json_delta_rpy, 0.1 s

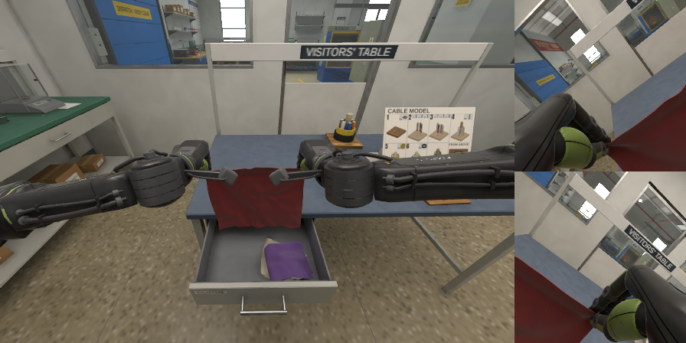R 522 -122 1046, 53 -1 -85, 85 1 53, 0, tips 14 41 124, 22 50 125, 5 48 125, -13 47 122, -27 49 110. L 522 134 1044, 52 0 -85, -85 0 -52, 0, tips 12 -42 124, 19 -49 125, 2 -50 126, -13 -47 122, -28 -49 110. Base. Head 0 36. Camera 110 0 1335, 81 0 -59, 0 -100 0

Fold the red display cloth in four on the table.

{"right": {"position": {"x": 0.2, "y": -0.5, "z": -3.5}, "rotation": {"roll": 0.0, "pitch": -0.3, "yaw": 0.0}}, "left": {"position": {"x": -0.4, "y": 0.3, "z": -3.9}, "rotation": {"roll": 0.0, "pitch": -0.2, "yaw": 0.0}}}
